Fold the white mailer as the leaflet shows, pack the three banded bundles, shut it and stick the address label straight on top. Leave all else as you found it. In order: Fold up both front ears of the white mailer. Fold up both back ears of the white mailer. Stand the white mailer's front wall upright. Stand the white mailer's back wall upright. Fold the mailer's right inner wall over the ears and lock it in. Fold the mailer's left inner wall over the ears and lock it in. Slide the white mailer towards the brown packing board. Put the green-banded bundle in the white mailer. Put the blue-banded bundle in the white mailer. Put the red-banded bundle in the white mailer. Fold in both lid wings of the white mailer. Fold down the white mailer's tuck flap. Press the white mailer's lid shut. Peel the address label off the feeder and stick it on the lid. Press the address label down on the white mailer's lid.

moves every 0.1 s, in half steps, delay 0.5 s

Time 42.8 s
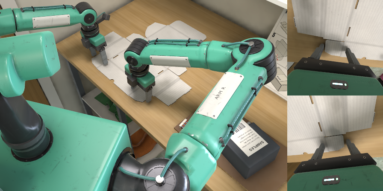C550 R479728442495600506564508424075e557646391 L436728496505600494564493424075e356646453

R491490508499500498500 L508490487502500503500
R493484507499500498500 L510486486502502503500
R493480507500500500500 L512482485501502502500
R494480499501500502500 L514484477
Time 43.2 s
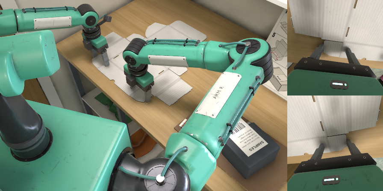C550 R478729443496600505564506424077e555647393 L437729494504600496564494424077e356646453

R499488484 L518492462e504490499
R505496468 L521498448
R510498457 L525500439
R510496457e525492479 L525500439
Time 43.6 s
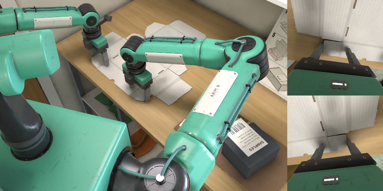C550 R477728444499600501565501424077e553646394 L436727494501600499565498424077e357644453

R508498464 L523500444
R502488477507500507500 L520492454491502494500
R495474496515500512500 L517478467485502488500
R489462512522500519493 L516468473476500482492
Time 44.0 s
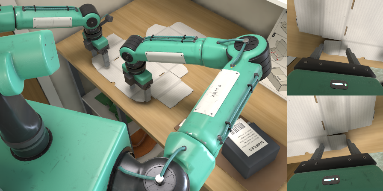C550 R478725439500600500565500424077e555645393 L438725490500600500565500424078e357641453

R483458518527500523500 L519464474470500476500
R479464523531500525480 L524470468468502473479e479522497
R479476526532500527500 L523482469465502472500e482530498
R476498530530500528481 L523504469466502474481e491540501
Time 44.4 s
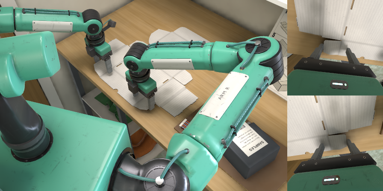C550 R481725431499600501565501424077e561643388 L441724481501600500565499424078e356641452

R475514531525500524500 L522520471470500476500
R473530532521500517495 L522532471476500482495
R473546532515502512500 L521544470483500489500
R479556526506502506500 L524540470491500494500
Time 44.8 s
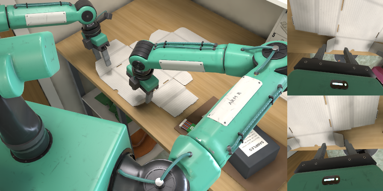C550 R480715433486597518563523426052e568641381 L444714477515598484563478425053e351642451

R481534522 L520526472
R484524513e483516518 L514522474
R490522507e489512512 L508522483
R493516504e491512508 L506516491499500498500
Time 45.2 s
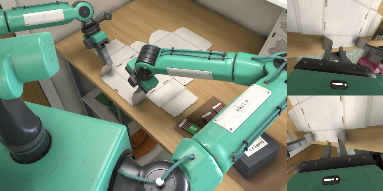C550 R474712439470588536558547433025e572646377 L449714471529589465557455432028e350649451

R498508501e498506504 L502508496
R504490495 L497490502e500500500
R510470486 L489468509e494486499
R518456476499500498500 L481454522504500502500e493476500
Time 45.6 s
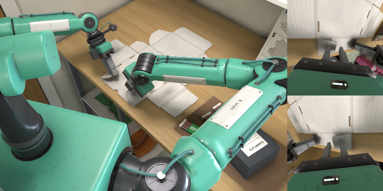C550 R470722444468587538556550434028e568654382 L453722466531587462556451433028e351654452

R526456464494500494500 L473456532507500507500
R549460476488500489503 L487462549512500511503
R575472506480500484500 L520472571520500516500e562470515
R595482529476500482520 L547482586525500520520e599468519
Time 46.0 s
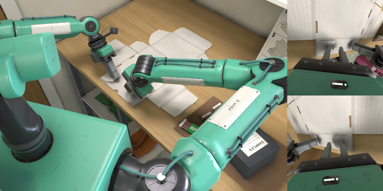C550 R470724444468587538556550433028e568654382 L454724465532587461556450434028e352655452

R601492534475500480500 L556492590525500520500e611476516
R601496534478500481520 L555498588524500518520e615488511
R597498535478500481500 L553500589524500518500e619496503
R594506539482500483504 L558506586520498516504e632508498
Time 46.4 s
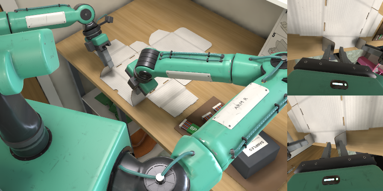C550 R476715439472590534558544431031e572646377 L449715473528590466558456431031e351649452

R587518546487500487500 L565518577515500512500
R566520538492500491500 L552520554512500507500
R528510517 L524510522
R501498502 L502500503
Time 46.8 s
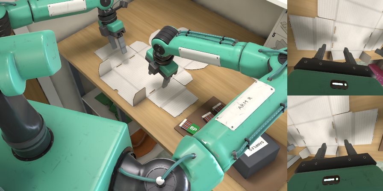C550 R498713447485597517563523426071e573640375 L460713493514597482562477425071e373643455

hold
R499498498
hold
R500500500
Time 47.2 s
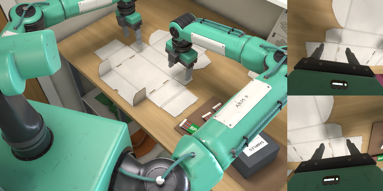C550 R516716456494600506564508424075e571641377 L473716509505600493564491424075e399647453

R498500501 L496500498
hold
hold
hold
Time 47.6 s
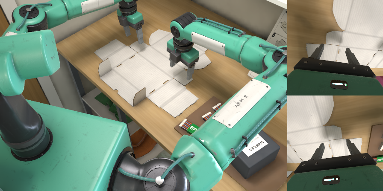C550 R517716456495600506565508424075e571641377 L473716510505600494564492424075e400647453

R504530507 L503530505
R509558513500498500500 L508558509
R507558510 L506558506
R501540504 L503538498
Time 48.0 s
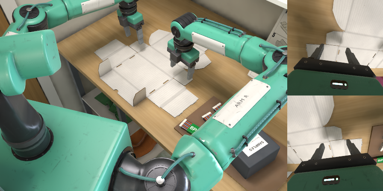C550 R517716457495600506564508424075e571642377 L473716510505600494564492424075e399647453

R494520502 L500520493
R492508503 L501508490
R488506508 L506506487
R484504513e483502518 L511506483e514502496
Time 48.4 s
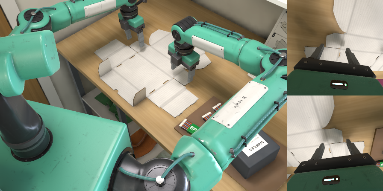C550 R518723458495600506565508424075e570646379 L474723511505600494564492424075e403652452

R486502511 L510502486
R489500509 L507500488497500499500
R489496509500500500500 L507496488501500502500
R488490508498500497500 L508492487504500502500
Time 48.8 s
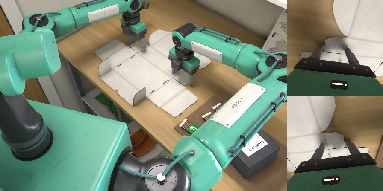C550 R518728459495600506565507425076e569649380 L475728511505600495564493424075e404655452

R487482506499500498500 L509484485504502502500
R488474508 L510478482
R487466509510500508500 L513468480490502492500
R484462513517500515493 L516464477481500486493
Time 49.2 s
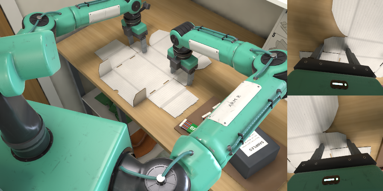C550 R517729460497600504565505424077e567648382 L476728510504600496565494424076e404654452

R480458518526498521500 L520462475474500479500
R476458522531498525477 L524466470469502475480
R474470526532500527500e530516466 L525478469467502471500
R472492530530500528481e525528472 L527498468465502472481
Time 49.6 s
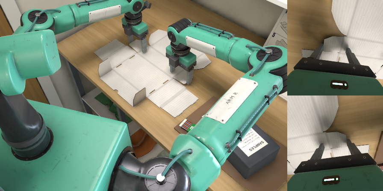C550 R517726461500600500565501424077e565646384 L475726510500600500565500424077e404651452

R474510529529500526500e521538477 L524514470468502476500
R474526529524500522495e513542484 L525528469472500480495
R475542528515500516500e499538503 L526542466481500486500
R474554529508500509500e487538516 L524552470489500490500e503530498
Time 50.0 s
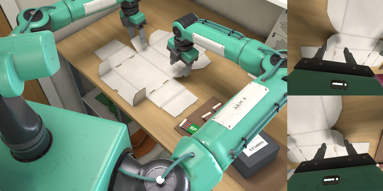C550 R515716462488598515564519426052e571645377 L478715508513598487564482425053e402650453

R474544529 L523536473e503520501
R479522516 L513522472
R483520506 L508520476
R489518505 L506516487
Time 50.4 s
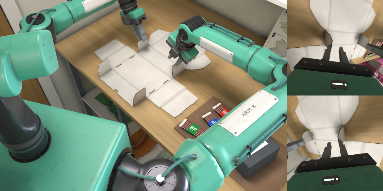C550 R510712469471589535558545433026e576649373 L483712501528590466558456431027e405655452

R495514503 L503512493
R500500500 L499500498
R505482492 L493482504
R513462484 L484462515
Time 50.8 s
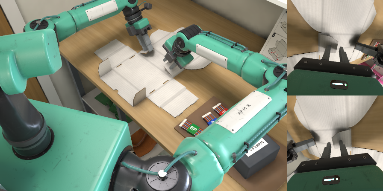C550 R505722475468587537557549434028e573655377 L488722496532587462556451434029e403661452

R524452470498500497500 L473452527504500502500
R525456458493500490500 L464454528510502508504
R498466442491506472500e499440498 L448450512525514512500e459448510
R469476430495512456500 L434448490535528513504e422432515
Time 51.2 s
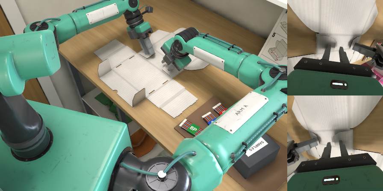C550 R504725475468587538557550434028e572657378 L489724495532587462556451433028e404662452

R445478426503514446500 L440456484536540508500e429442508
R437480429506512443500 L461472485530548502504
R436480434509510444500 L479484485525550498500
R434480435512508445500 L481488486525550498505
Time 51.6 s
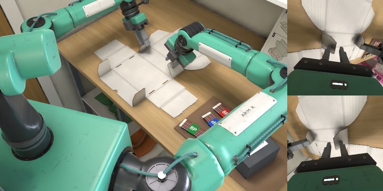C550 R509716469471589536558546433028e576652373 L484716500529589465557454432033e402657453

R430478433513508444500e371450584 L479486485525552498500
R431482435514508445504e359462580 L479484485523550499504
R434498438521506448500e351484576 L480482487525552498500
R442514444527504456500e353510564 L481484486525552498504
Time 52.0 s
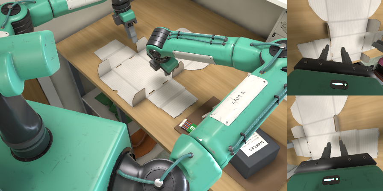C550 R499711454508592538565524428028e567635380 L472707498517597483536478409041e386644455

R464512466519502474500 L481484486525550498500
L484484487525550498504e463486495
R502500496 L486484485525552498500e461490495
R502500496500500500500 L487482484525552498504e461494495
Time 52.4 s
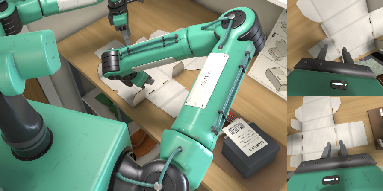C550 R486707440546577545566504425032e542625397 L468704496514599495498495400050e378641455

L483482485525550498500e457494492
L484484487522546497500
L491490489513528498500
L499496496504510499500
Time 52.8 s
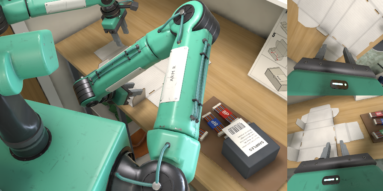C550 R477709433561559553565500424032e522626406 L464701493516598508460514409058e369637454

hold
hold
hold
hold
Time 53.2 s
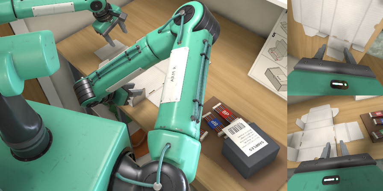C550 R477709433561559553565500424032e521626406 L460698490523595519430530435062e359636452

R501498494 L499496496
R501498494 L499494496
hold
hold
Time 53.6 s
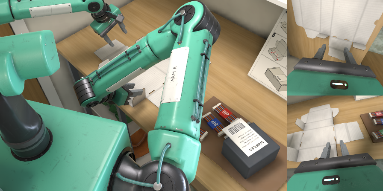C550 R477709433561559553565500424032e521626406 L460698490524595520427531439062e358636452

hold
R501520494
R501542494
R501550494
R501546494500498500478
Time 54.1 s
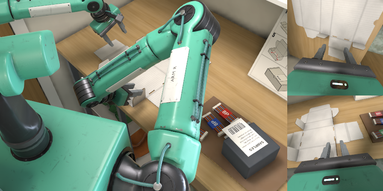C550 R477709433561559553565500424032e521626406 L460697490524595520427531439062e358636452

R501528497
R498508501500500500482e497502502
hold
R500500500498500504500
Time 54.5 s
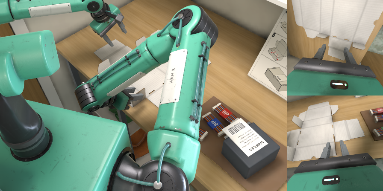C550 R477715432561559553565500424032e521630407 L460697490524595520427531439062e358636452

R508496505484500520500
R514492510467500538500
R518492512461498547500e617492452
R520494513460500548500
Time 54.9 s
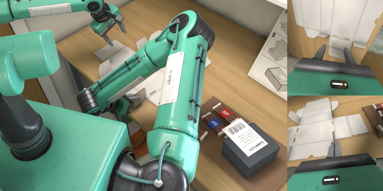C550 R477720432561559553566500425002e519634408 L460697490524595520427531439062e358636452

R521498515460500548500
R523500516458500549500 L500500500
R524504518460500548500 L500504500503500498500
R524508518461500547500 L497510499506500494500
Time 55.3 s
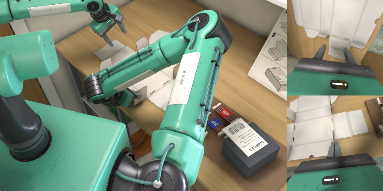C550 R479718434549576542566500424002e530632405 L460697490524595520427531439062e358636452

R524512518461500547500 L498514501505500492500
R523516516463500546500 L501516502506498494500
R523520516463502543500 L504518502506498494500
R521524515463502543500e505566497 L504522502506500494500
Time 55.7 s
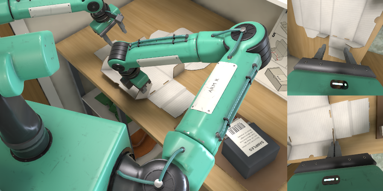C550 R483716437518597515566500425002e552635394 L460697490524595520427531439062e358636452

R520528513467500541500 L503526501504500495500
R518528512469500537500 L502528499
R512522507483500521500 L501526497
L501522497
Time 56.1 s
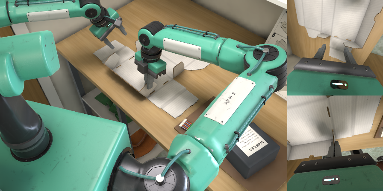C550 R487717441482597484566500425002e563647386 L460701491529593524430538440062e355638452

L501516497
R503514498504502495520 L500512500e506500501
Le506500501
L502508499
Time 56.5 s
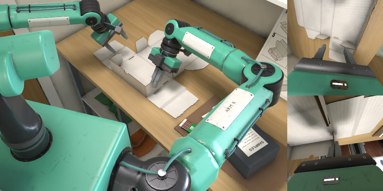C550 R490719444453578458566500425002e563662386 L460707491531591526431541441062e354641452

hold
R503490501502500499503
R518458512
R534428526502500499503
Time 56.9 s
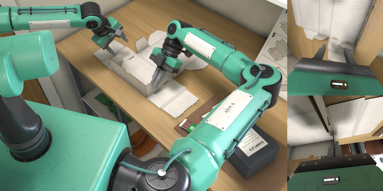C550 R491721444452577459565500424014e562663386 L460710491531591526431541441061e355643452

R546428537e492462510
R556446545500500500503e484470515
R568470553e473484525
R573492557e463498531
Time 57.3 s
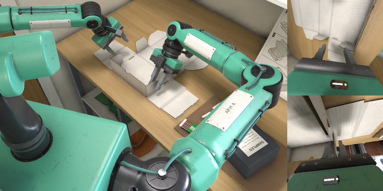C550 R491720444453578459565500424025e563663386 L460710491531591526431540440061e355642452

R568520553e455512537
R558538546
R534530526
hold
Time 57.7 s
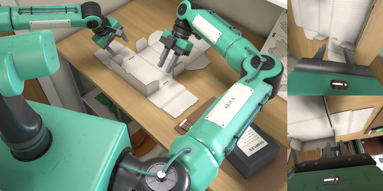C550 R503706454453579460565500424031e562656388 L460710491531591526431540441061e355642452

R501502497
hold
hold
hold
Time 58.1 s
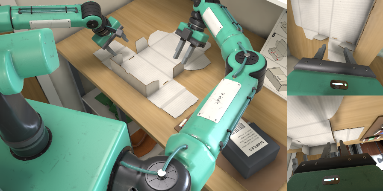C550 R516710465453578460565500424031e553657394 L460710491531592526431540440061e355642452

R499500498
R500500500
R500500500
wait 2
R497532495500498500500
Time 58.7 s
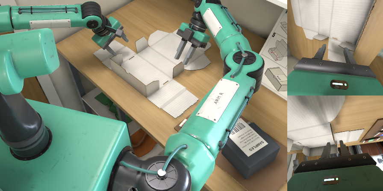C550 R517711466453579460565500424031e552658395 L460710491531591526430540441061e355642452

R496562493500498500479
R493546497500498500500
R494514502500498500473
hold
R498500497502500496500
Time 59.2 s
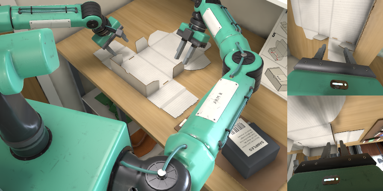C550 R517711466453579460565500424031e552658395 L460710491531591526430540441061e355642452

R493496493517500482500
R488494489530500466500e551452469
R485492484536500460500
R482494483537500457500
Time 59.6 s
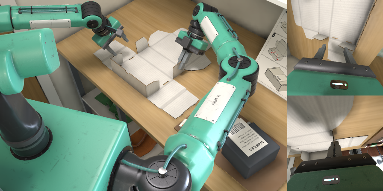C550 R516720466454579459566500425002e550663396 L460710491531591526431540441061e355642452

R480496484537500457500
R479498483537498457500
R478500481538498459500
R478504481538498459500
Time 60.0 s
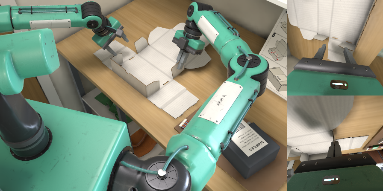C550 R514719465465589470566500425002e556657392 L461710491531591526430541441061e355642452

R478506481536498460500e477464515
R478510481533500459500e466470525
R479514483534500461500e458480530
R479516483534500461500 L499510498498500501500
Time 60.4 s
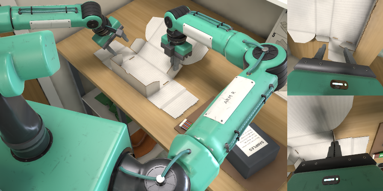C550 R511717462497600497566500425002e563645386 L461709491531591526431541441061e355642452

R480518484531500460500 L500516500489500512500
R483520485529500464500 L501522502479500526500
R489516490517498479500 L501524502473500532500
L500524500473500532500
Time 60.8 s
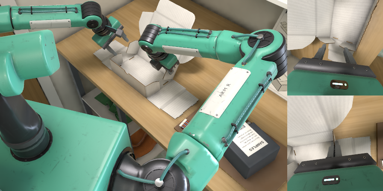C550 R507717458529592526566500425002e559636388 L461709491531591527431541441061e355642452

R498508497498500504500 L499522498478500529500
R498508497498500504520 L499520498484500523500
L499516498492500513500
hold
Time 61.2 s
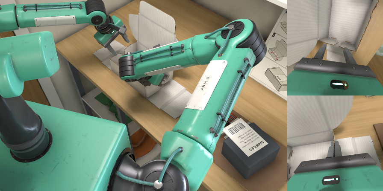C550 R503719455556567549566500425002e547635397 L461711491523596519427529438061e361642454

L499514498498500501500
R499492498
R489454486e498468494 L499514496
R481420474496500505517e508446483 L501514494
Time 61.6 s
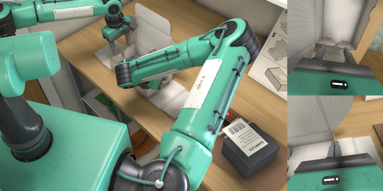C550 R503720454557564551567500425010e545635398 L461713492502600501424502435061e375643455

R493430464486500519500
R513462458476500532521 L503514493
R525482455470498541500
R530490454466498546516
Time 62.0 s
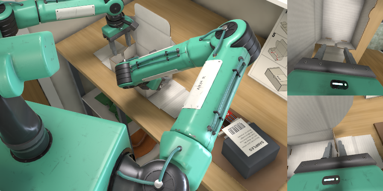C550 R502720454556566550566500425022e545636398 L461713492501600500424501435061e376643455

R532502450464498547500
R536516448464498547508e577532421
R544540443463498546500e571548423
R548558445464498540500
